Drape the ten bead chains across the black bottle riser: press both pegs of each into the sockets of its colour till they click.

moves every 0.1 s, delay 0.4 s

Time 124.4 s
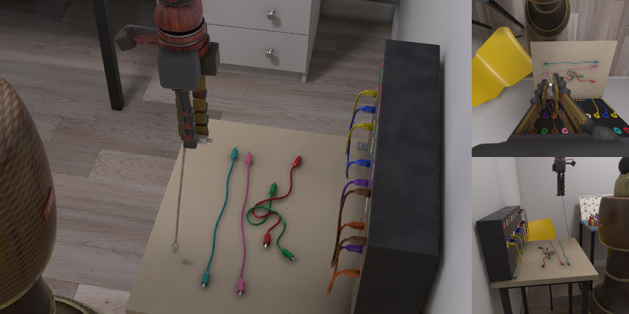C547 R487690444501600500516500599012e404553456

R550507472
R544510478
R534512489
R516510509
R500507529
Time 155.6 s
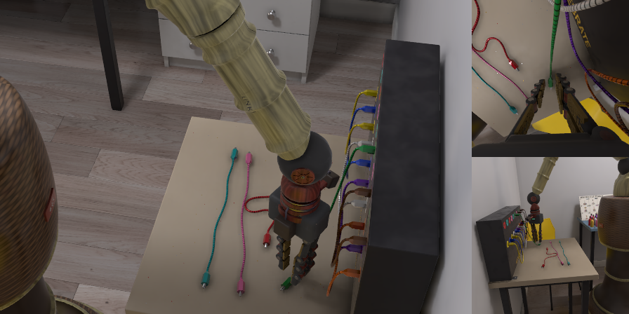C547 R525766437498600499576501435024e466610446

hold
hold
R499498501
hold
R499498501
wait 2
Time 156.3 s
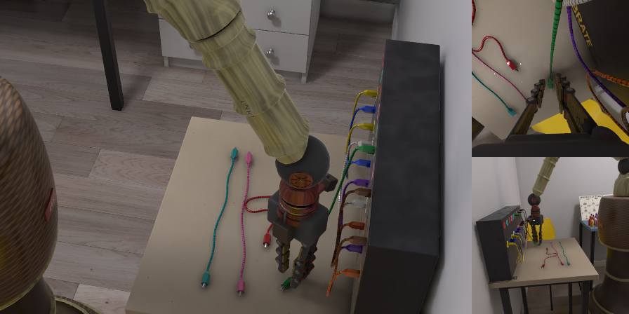C547 R525768437499600499577500436024e467611446

R499499500
R500503500
R500507500
R499510500
R499510500
R498508499
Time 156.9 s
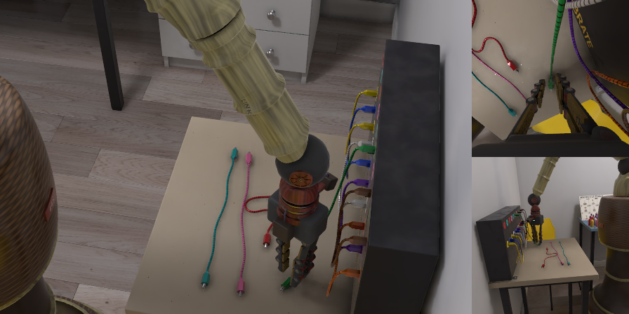C547 R525768437499600499577500436024e467611447

R498505499
hold
hold
hold
R499502500500501500490
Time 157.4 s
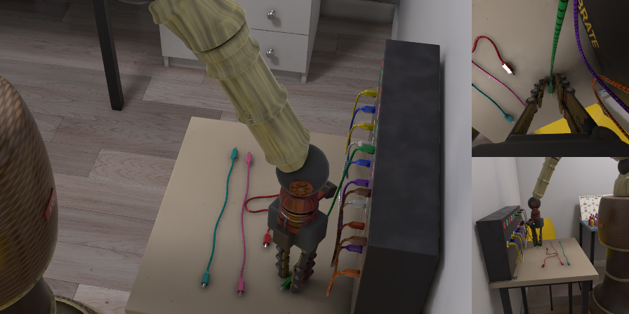C547 R525773437499600499577500436024e469615446

R499502500500501500490
R499502500499500500490
hold
R498502500500500500500
R498502499500500500490
R498501499500500500491
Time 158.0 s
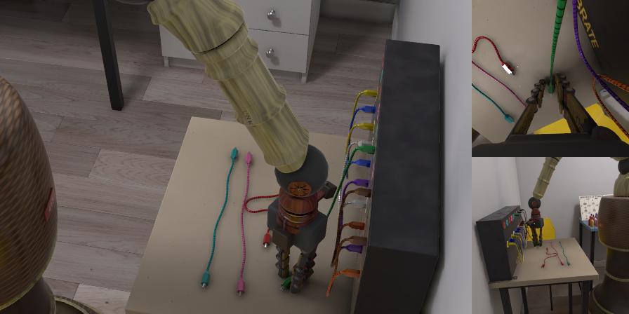C547 R525773437499600499576500435024e469615446

R498501499500500500493
R498501499500500500493
R498501499500500500493
hold
hold
